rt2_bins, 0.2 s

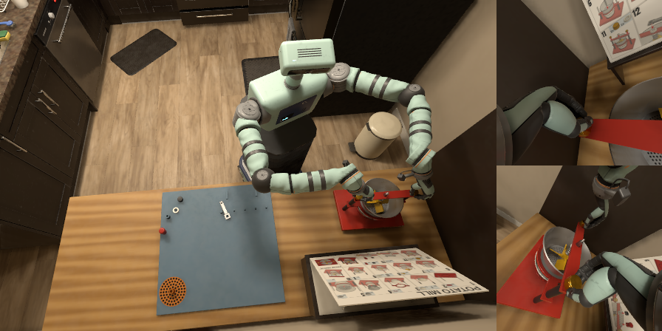R 564 14 209, -1 0 -100, 67 74 -1, 18, tips 13 25 104, 16 57 105, 4 54 104. L 659 216 210, -1 0 -100, -95 -31 1, 6, tips 20 -32 102, 17 -47 103, 4 -52 104. Base. Camera 665 -517 1207, -38 19 -90, 46 89 -1

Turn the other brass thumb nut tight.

0 127 128 128 128 127 47 244 127 117 134 128 136 132 128 132 130 128 128 129 128 127 49 221 129 132 129 128 125 129 128 125 128 128 128 128
